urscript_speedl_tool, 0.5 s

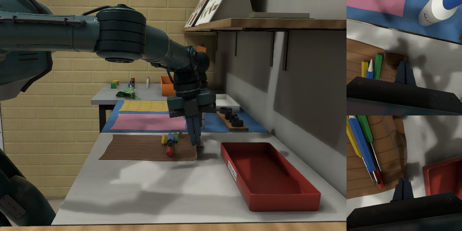R 60 269 943, 17 99 1, 99 -17 3, 2. L 74 292 1115, 3 100 1, 100 -3 2, 2. Base. Camera 315, 0 21 98, 100 -1 0

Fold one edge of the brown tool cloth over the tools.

speedl(in_tool([0.000, 0.000, 0.000, 0.00, 0.00, 0.00]), a=5) # right
rq_move(255) # right
speedl(in_tool([-0.001, -0.034, -0.043, -0.28, -0.02, 0.00]), a=5) # left
rq_move(255) # left
set_base([0.000, 0.000, 0.000])
